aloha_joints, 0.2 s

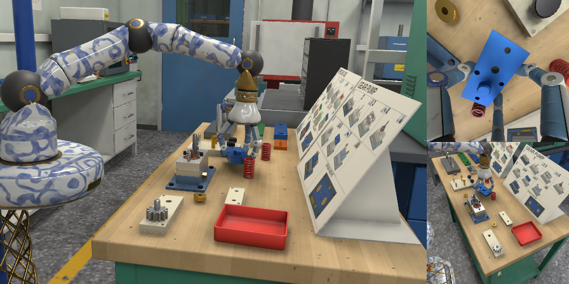R joints 126 -60 123 69 48 77 -26, 571 251 893, -4 -2 -100, 89 44 -4, 69, tips 0 -48 147, 33 20 146, -34 20 146. Torso joints 496. Base. Camera 811 -840 1210, -28 93 -25, 96 29 4
[2.193, -1.056, 2.141, 1.201, 0.841, 1.345, -0.456, 0.48, 0.000, -0.048, 0.147, 0.033, 0.020, 0.146, -0.034, 0.020, 0.146, 0.496, 0.000, 0.000, 0.000]

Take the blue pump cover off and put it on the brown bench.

[2.189, -1.082, 2.158, 1.232, 0.865, 1.291, -0.485, 0.38, 0.000, -0.034, 0.145, 0.031, 0.011, 0.145, -0.030, 0.012, 0.145, 0.497, 0.000, 0.000, 0.000]
